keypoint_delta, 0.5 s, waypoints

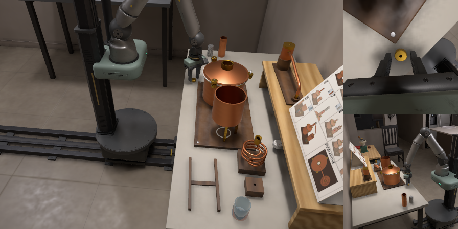R 127 869 1274, 0 100 0, -83 0 -56, 40. Base. Camera 1596, 1 67 75, 100 -1 0

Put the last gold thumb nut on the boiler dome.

R500508500485499490516499511
